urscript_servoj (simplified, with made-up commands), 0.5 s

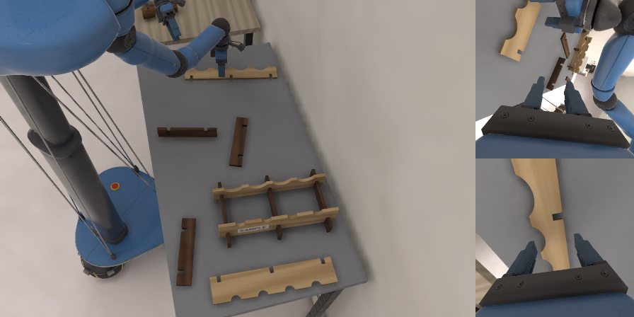R joints -1 30 56 0 -86 -124, 608 -208 53, 0 0 -100, -82 -57 0, 74. L joints -8 37 51 57 -108 166, 542 -28 198, -43 -75 -50, -25 -44 86, 41. Torso joints 816. Base. Camera -511 -953 1383, 47 27 -84, 52 -85 2
right: servoj([-0.0139, 0.5261, 0.9764, 0.0011, -1.5026, -2.1590])
right: rq_move(54)
left: servoj([-0.1361, 0.6429, 0.8829, 0.9964, -1.8769, 2.9006])
left: rq_move(145)
set_torso([0.816])
set_base([0.000, 0.000, 0.0000])

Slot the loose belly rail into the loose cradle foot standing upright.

right: servoj([-0.0168, 0.5670, 0.7894, 0.0012, -1.3583, -2.1505])
right: rq_move(155)
